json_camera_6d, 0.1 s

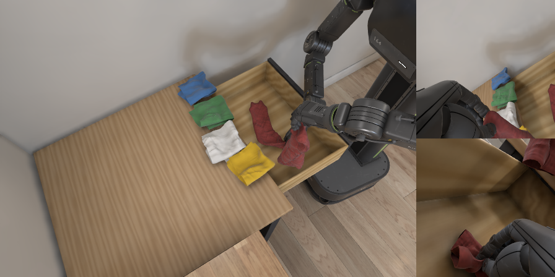R 370 32 1220, 8 49 87, -65 69 -33, 0, tips 10 46 99, 18 47 105, 2 50 106, -10 42 103, -23 44 92. L 258 -41 763, -1 39 92, 70 66 -27, 0, tips 14 -38 102, 17 -51 105, 3 -47 105, -10 -45 102, -23 -46 92. Base. Camera 1802, -9 -48 -87
{"right": {"position": [0.370, 0.032, 1.220], "rotation": [0.757, 0.537, -0.373, -0.649, 0.688, -0.326], "gripper": 0.000, "thumb": [0.010, 0.046, 0.099], "index": [0.018, 0.047, 0.105], "middle": [0.002, 0.050, 0.106], "ring": [-0.010, 0.042, 0.103], "little": [-0.023, 0.044, 0.092]}, "left": {"position": [0.258, -0.041, 0.763], "rotation": [0.711, -0.645, 0.281, 0.703, 0.656, -0.274], "gripper": 0.000, "thumb": [0.014, -0.038, 0.102], "index": [0.017, -0.051, 0.105], "middle": [0.003, -0.047, 0.105], "ring": [-0.010, -0.045, 0.102], "little": [-0.023, -0.046, 0.092]}, "base": [0.000, 0.000, 0.000]}

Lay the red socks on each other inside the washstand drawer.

{"right": {"position": [0.371, 0.032, 1.220], "rotation": [0.756, 0.538, -0.373, -0.648, 0.693, -0.316], "gripper": 0.000, "thumb": [0.016, 0.065, 0.085], "index": [0.017, 0.027, 0.095], "middle": [0.004, 0.038, 0.100], "ring": [-0.010, 0.042, 0.102], "little": [-0.023, 0.044, 0.092]}, "left": {"position": [0.258, -0.041, 0.763], "rotation": [0.711, -0.644, 0.281, 0.703, 0.656, -0.275], "gripper": 0.000, "thumb": [0.015, -0.051, 0.096], "index": [0.017, -0.040, 0.101], "middle": [0.003, -0.044, 0.103], "ring": [-0.010, -0.045, 0.102], "little": [-0.023, -0.046, 0.092]}, "base": [0.000, 0.000, 0.000]}
